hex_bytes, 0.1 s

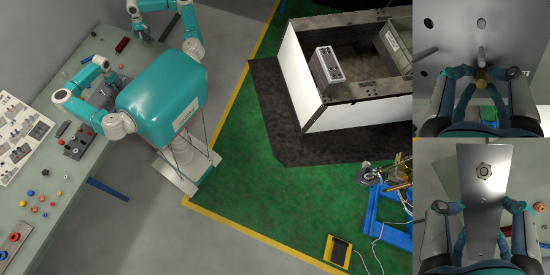R -418 1158 1203, 1 100 -1, -99 1 -11, 53, tips 0 -35 123, 34 0 122, 0 32 122, -31 0 122. L -576 1249 891, 1 100 1, -36 0 93, 30, tips 0 22 123, 22 0 123, 0 -22 123, -22 0 123. Base. Camera 1298, -1 92 40, 100 1 0

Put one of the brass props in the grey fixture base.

800800800800800800B32800800800800800800800800800800800800800800800800800800C0E800800800800800800800800800800800800800800800
